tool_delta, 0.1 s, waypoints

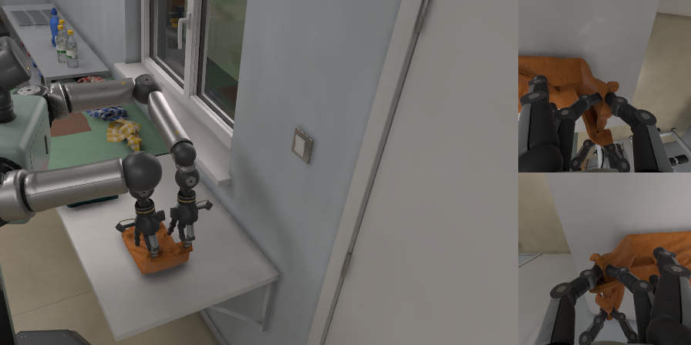R -203 1145 1204, 17 98 -13, -50 20 84, 1, tips 0 -11 144, 23 77 145, 0 8 145, -23 78 145. L -104 1144 1261, 4 98 -21, 50 -20 -84, 1, tips 0 9 145, 23 -87 141, 0 -10 146, -23 -83 143. Base. Camera 2049, 7 55 83, 99 -12 0

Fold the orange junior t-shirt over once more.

R499504496499500500499t500524487i500500500m500466477r500500500 L500496496500500500499t500474484i500500500m500537476r500495496 B500500500
